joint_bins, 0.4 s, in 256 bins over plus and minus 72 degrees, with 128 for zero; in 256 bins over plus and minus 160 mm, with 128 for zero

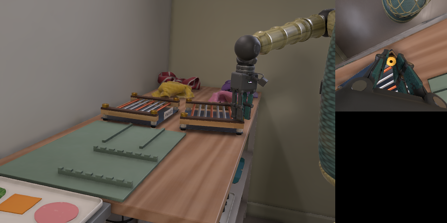R joints 111 72 58 141 -94 -78 -81, 464 -287 77, -1 1 -100, 52 86 0, 22. Torso joints 674. Base. Camera 147 862 366, 46 -86 -24, -88 -48 5

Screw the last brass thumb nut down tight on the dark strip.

129 128 128 128 129 127 206 29 126 128 128 128
